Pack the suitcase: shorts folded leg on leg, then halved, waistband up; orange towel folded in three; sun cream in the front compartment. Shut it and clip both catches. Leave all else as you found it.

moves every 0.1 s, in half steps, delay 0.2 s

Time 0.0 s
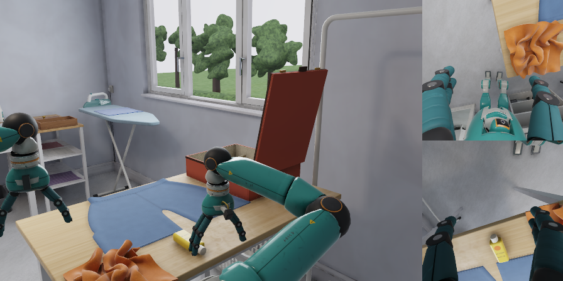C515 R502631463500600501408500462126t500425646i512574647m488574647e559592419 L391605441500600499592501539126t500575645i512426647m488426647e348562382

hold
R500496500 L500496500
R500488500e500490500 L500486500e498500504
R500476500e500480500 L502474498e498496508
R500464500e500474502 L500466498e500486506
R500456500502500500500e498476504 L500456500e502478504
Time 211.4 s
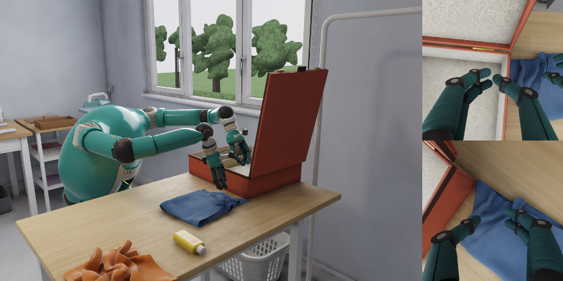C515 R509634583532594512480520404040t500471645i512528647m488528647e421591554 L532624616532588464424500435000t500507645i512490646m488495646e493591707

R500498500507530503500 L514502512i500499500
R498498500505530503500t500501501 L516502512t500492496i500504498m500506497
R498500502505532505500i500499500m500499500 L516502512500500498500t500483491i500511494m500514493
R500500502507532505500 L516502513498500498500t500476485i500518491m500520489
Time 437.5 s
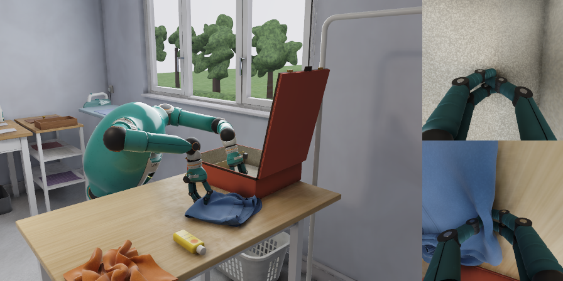C515 R486654582515598492415517549002t500480644i512500645m488499644e412581555 L531657639525593473428499430000t500495639i512498645m488511637e510607729

R494502504
R494502504
R494502506
R492502506500502502500
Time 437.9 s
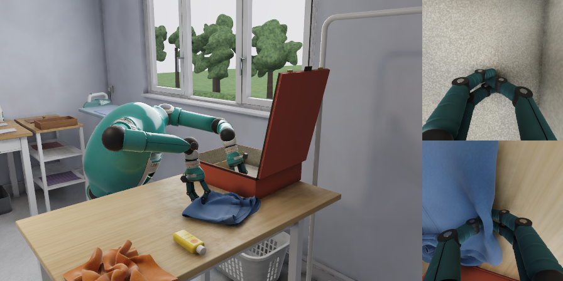C515 R484654583515598491415518550002t500480644i512500645m488499644e411580555 L531657639525593473428499430000t500495639i512498645m488511637e510607729

R492502504
R494502504
R494502506502502500500
R494502506
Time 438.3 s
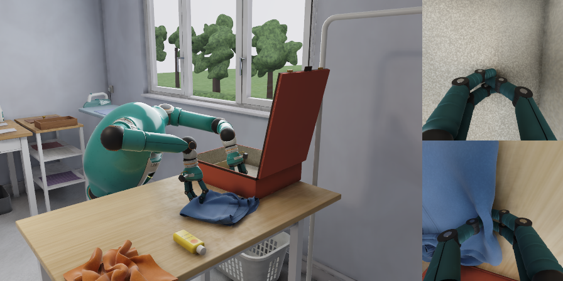C515 R482654584515599491416517551002t500480644i512500645m488499644e410580555 L531657639525593473428499430000t500495639i512498645m488511637e510607729

R494502504
R494504504
R492504506500502500500
R492502506
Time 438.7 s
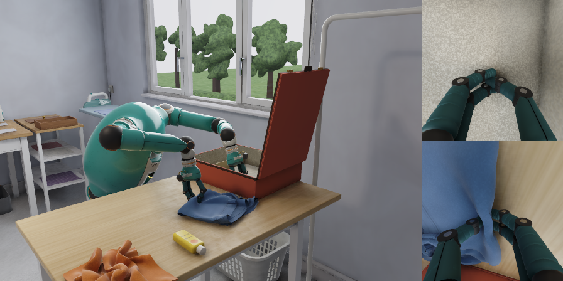C515 R480654585515598491416517552002t500480644i512500645m488499644e408580555 L531657639525593473428499430000t500495639i512498645m488511637e510607729

R494502504
R494502504500502502500
R492502504
R492502504
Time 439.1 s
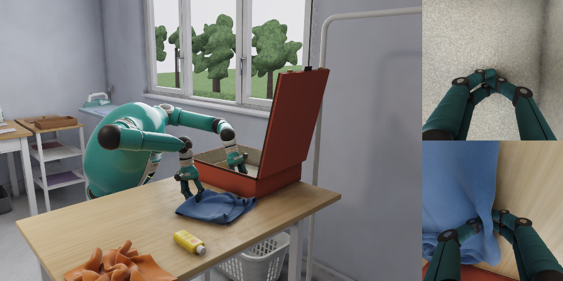C515 R478654587515598491417518553002t500480644i512500645m488499644e407579555 L531657639525593473428499430000t500495639i512498645m488511637e510607729

R494502504
R494502506
R494502506500502500500
R492502504
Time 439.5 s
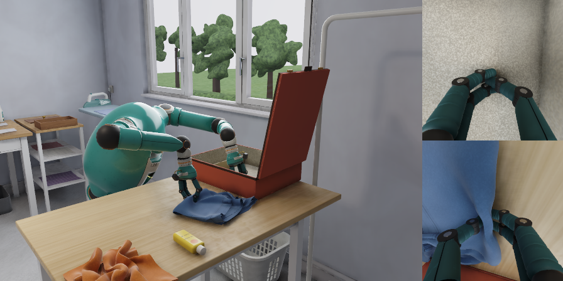C515 R476654588515598491417517553002t500480644i512500645m488499644e406579555 L531657639525593473428499430000t500495639i512498645m488511637e510607729

R492502504500502502500
R494502506
R494502506
R492502504
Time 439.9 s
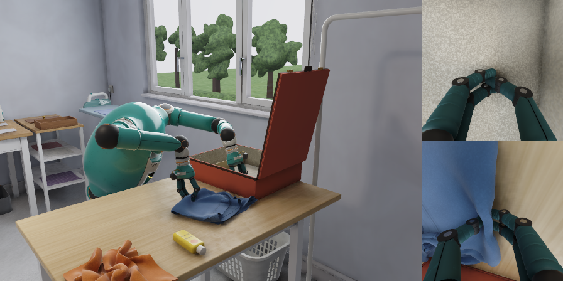C515 R473654589514598490418517555002t500480644i512500645m488499644e406578555 L531657639525593473428499430000t500495639i512498645m488511637e510607729

R492502504500502500500
R492502506
R492502506
R492502504502502502500
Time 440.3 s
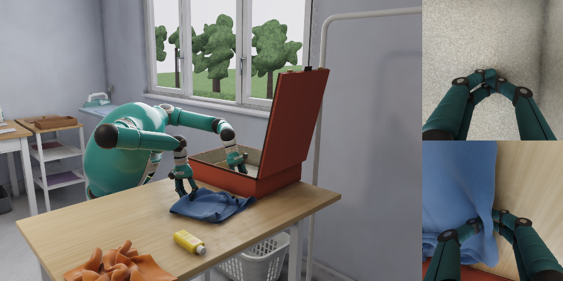C515 R471654591515598490418518555002t500480644i512500645m488499644e404578555 L531657639525593473428499430000t500495639i512498645m488511637e510607729

R492502504
R492502506
R492502506
R490502504500502502500
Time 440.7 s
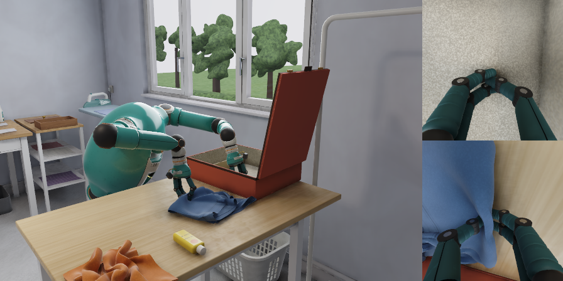C515 R470654592515598491419517556002t500480644i512500645m488499644e404578555 L531657639525593473428499430000t500495639i512498645m488511637e510607729

R490502504
R490502506
R490502506
R490502504500502502500
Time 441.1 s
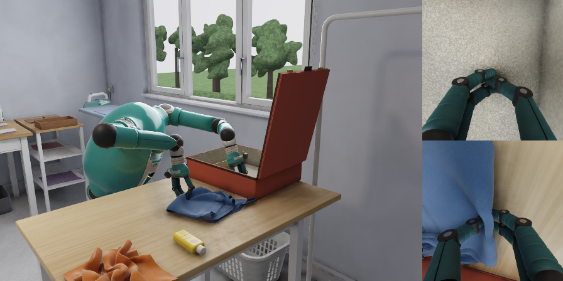C515 R467654594514599490419517556002t500480644i512500645m488499644e403577555 L531657639525593473428499430000t500495639i512498645m488511637e510607729

R492502504
R490502506
R490502506500502500500
R490502504
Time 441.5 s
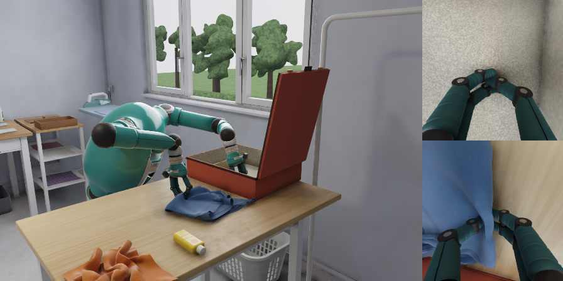C515 R465654595514598490420517557002t500480644i512500645m488499644e402577555 L531657639525593473428499430000t500495639i512498645m488511637e510607729

R504502496500500502500
hold
hold
hold
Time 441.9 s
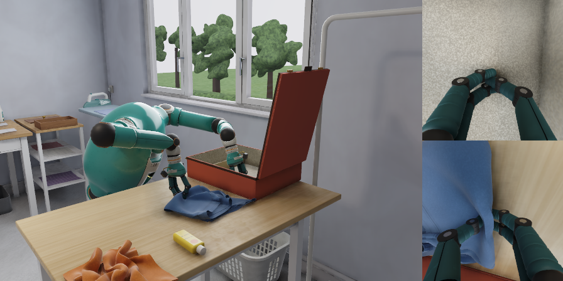C515 R465654595515598490420518557002t500480644i512500645m488499644e402577555 L531657639525593473428499430000t500495639i512498645m488511637e510607729

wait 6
R504494496502500500500
R508486496502502498500
R514474498502502496500
R520466497502502496500
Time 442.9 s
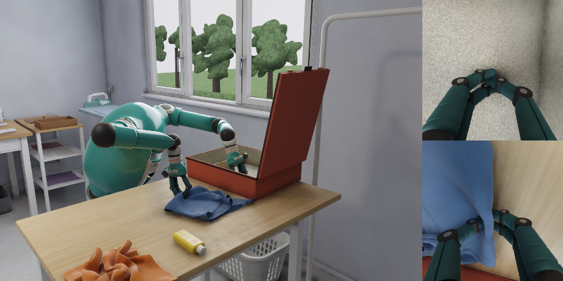C515 R466652595516598491420518558002t500480644i512500645m488499644e401577555 L531657639525593473428499430000t500495639i512498645m488511637e510607729

R522462495502502494500
R520460495502502494500
R520460495502500494500
R522460495502500492500
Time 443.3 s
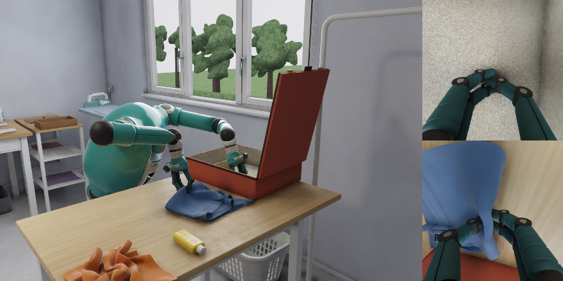C515 R469645595519598492422521559002t500480644i512500645m488499644e400575555 L531657639525593473428499430000t500495639i512498645m488510637e510607729

R522460495500500492500
R520460495500498492500
R520460495500498494500
R520460493500498494500
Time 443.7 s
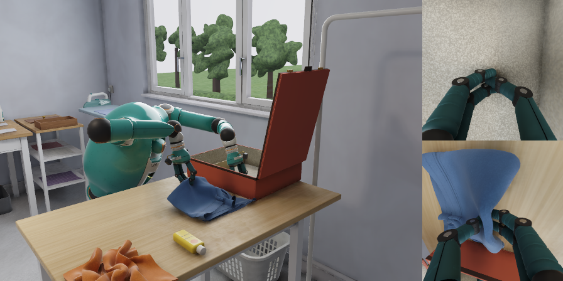C515 R473636594525596492423525559002t500480644i512500645m488499644e398573556 L531657639525593473428499430000t500495639i512498645m488511637e510607729

R522460493500498492500
R522462493500498492500
R522464493502500492500
R524464493502500492500
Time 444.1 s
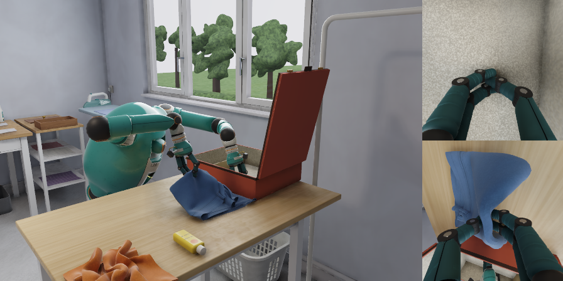C515 R477627593531595492424529558002t500480644i512500645m488499644e398571556 L531657639525593473428499430000t500495639i512498645m488511637e510607729

R524464495500498492500
R526466495500498492500
R528468495500498492500
R530468493500498490500
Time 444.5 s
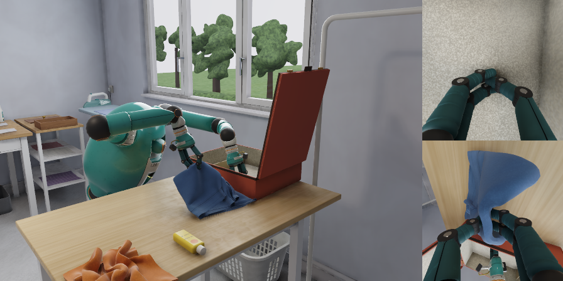C515 R481618592536593493425534557002t500480644i512500645m488499644e398571556 L531657639525593473428499430000t500495639i512498645m488511637e510607729

R532468495500500490500
R534470495502500490500
R536470495502498492500
R536470495500498490500
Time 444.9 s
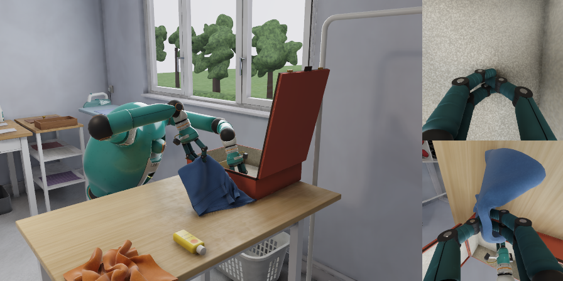C515 R488611591543590493427539557002t500480644i512500645m488499644e401571556 L531657639525593473428499430000t500495639i512498645m488511637e510607729

R536472495500498490500
R538474495500500490500e514494502
R540474495500500490500
R540476495500498490500
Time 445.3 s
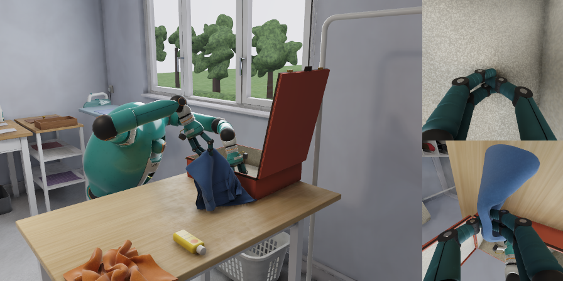C515 R496604590550587494430544556002t500480644i512500645m488499644e405570557 L531657639525593473428499430000t500495639i512498645m488511637e510607729

R538478495502498490500
R538478495502498490500
R540480495500498492500
R542482497500496492500
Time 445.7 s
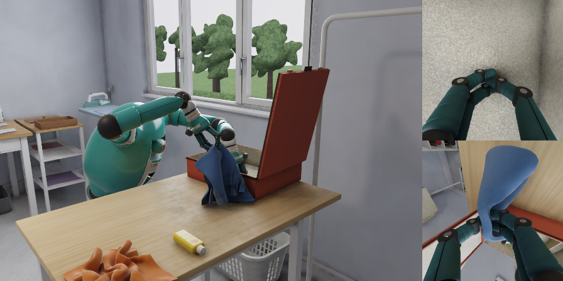C515 R504598590556583496432549556002t500480644i512500645m488499644e409570557 L531657639525593473428499430000t500495639i512498645m488511637e510607729

R542484497500496492500
R542484495500498492500
R544484495500498492500
R544484497500498490500
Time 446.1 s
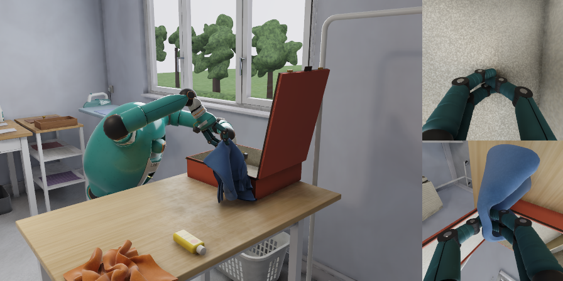C515 R512594589560580497434552554002t500480644i512500645m488499644e415571558 L531657639525593473428499430000t500495639i512498645m488511637e510607729

R542486497500498492500
R536490497500498494500
R528494499500498494500
R520496497
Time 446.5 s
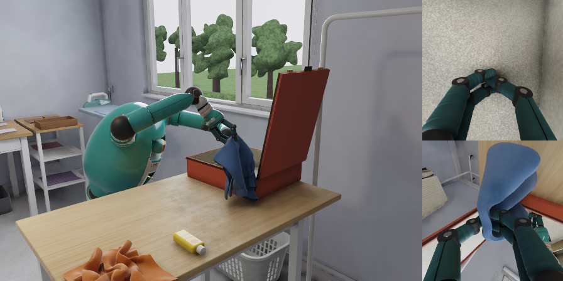C515 R520591589564577498436555553002t500480644i512500645m488499644e421572559 L531657639525593473428499430000t500495639i512498645m488511637e510607729

R512500498
hold
hold
hold
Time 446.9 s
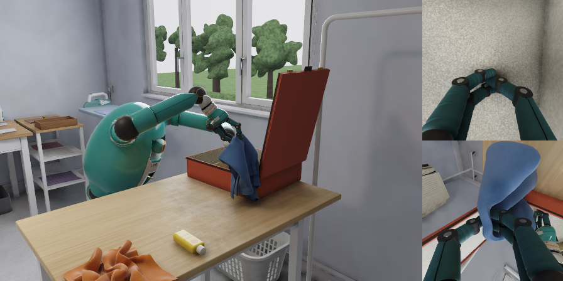C515 R523590589566575498436557552002t500480644i512500645m488499644e422572559 L531657639525593473428499430000t500495639i512498645m488511637e510607729

hold
hold
hold
hold
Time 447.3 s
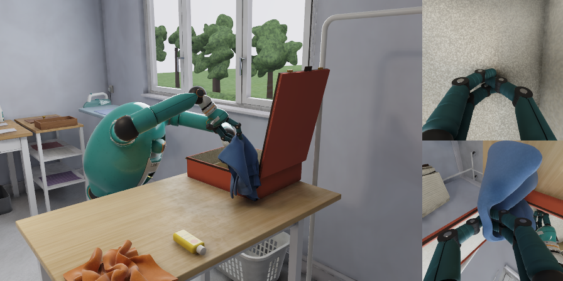C515 R523590589566575498436557552002t500480644i512500645m488499644e422572559 L531657639525593473428499430000t500495639i512498645m488511637e510607729

hold
hold
hold
hold
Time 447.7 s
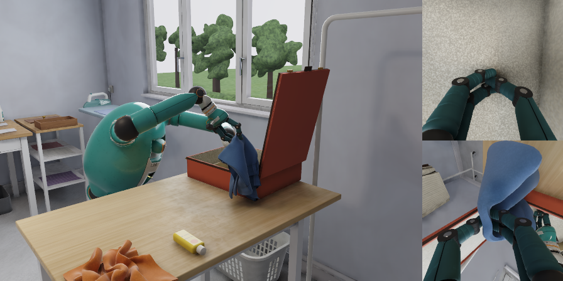C515 R523590589566575498436557552002t500480644i512500645m488499644e422572559 L531657639525593473428499430000t500495639i512498645m488511637e510607729

hold
hold
hold
hold
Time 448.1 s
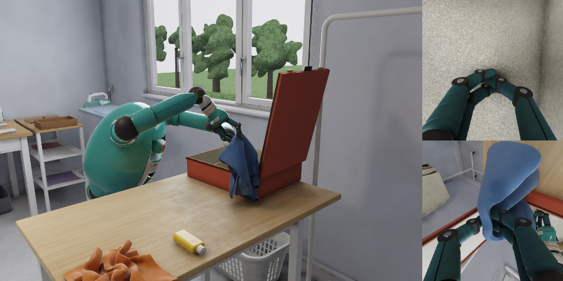C515 R523590589566575498436557552002t500480644i512500645m488499644e422572559 L531657639525593473428499430000t500495639i512498645m488511637e510607729

hold
hold
hold
hold
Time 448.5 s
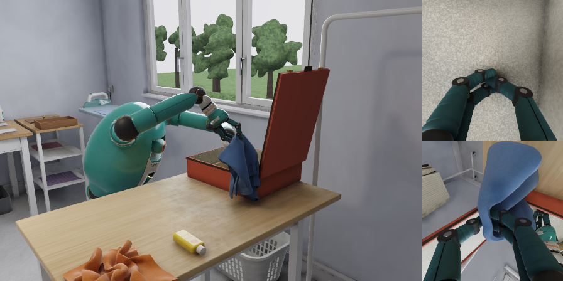C515 R523590589566575498436557552002t500480644i512500645m488499644e422572559 L531657639525593473428499430000t500495639i512498645m488511637e510607729

hold
hold
hold
hold
hold
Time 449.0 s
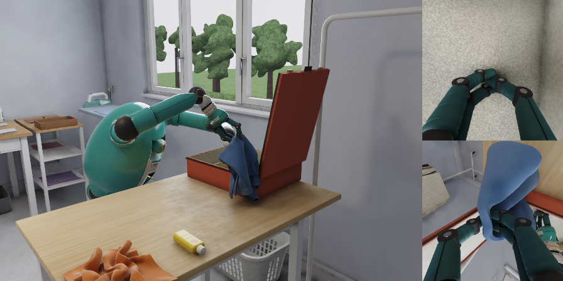C515 R523590589566575498436557552002t500480644i512500645m488499644e422572559 L531657639525593473428499430000t500495639i512498645m488511637e510607729

R506498498
R506494500
R506492500
R506490498
R506488498
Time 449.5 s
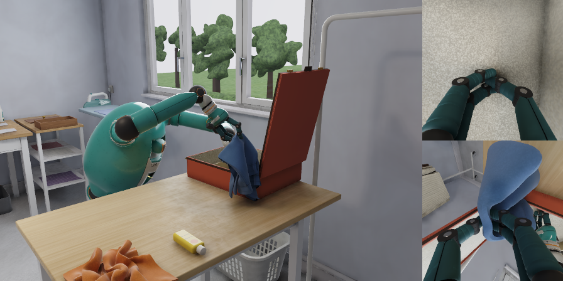C515 R523588589566575498436557552002t500480644i512499644m488499645e423572560 L531657639525593473428499430000t500495639i512498645m488511637e510607729

R504490500
R504490500
R506488500
R506488500
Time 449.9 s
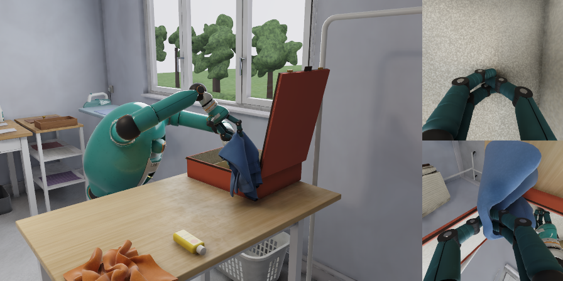C515 R523586589566576498436557552002t500480644i512499644m488500645e424571560 L531657639525593473428499430000t500495639i512498645m488510637e510607729

R506488500500498498500
R504488500
R504488500m500482489
R504488498e502490504
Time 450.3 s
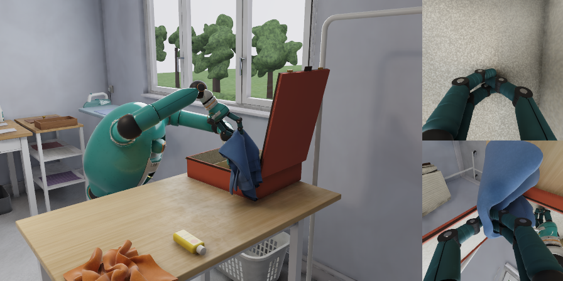C515 R524584589566575498436557552002t500481644i512499644m488501645e425571561 L531657639525593473428499430000t500495639i512498645m488510637e510607729

R504486498m500481489e500486504
R504486500e504492504
R504486500
R504486500
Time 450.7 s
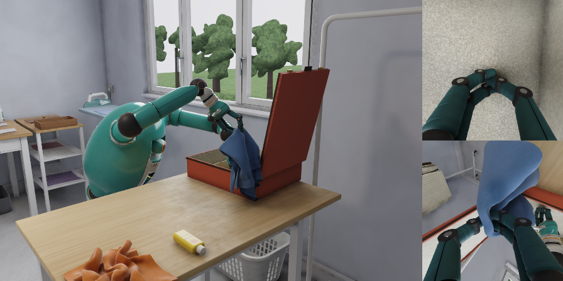C515 R524582589566575498436557552002t500481644i512499644m488502646e425569561 L531657639525593473428499430000t500495639i512498645m488510637e510607729

R504484500
R504484500m500479487
R502484500t500525488
R502484500m500478487
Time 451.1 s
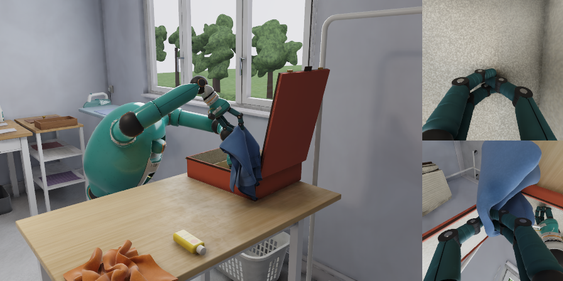C515 R525579589566575498436557552002t500481644i512499644m488503647e426569562 L531657639525593473428499430000t500495639i512498645m488510637e510607729

R504482500
R504480500i500482490
R502502500500500500500m500476486
R498508498500500498500t500525488
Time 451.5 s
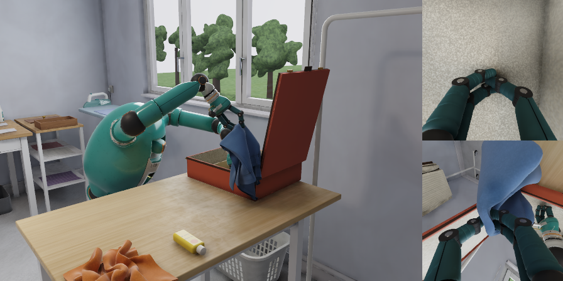C515 R525577589565576498436557552003t500482644i512500645m488505648e428568563 L531657639525593473428499430000t500495639i512498645m488511637e510607729

R498500498
hold
Rt500525487i500481489
hold
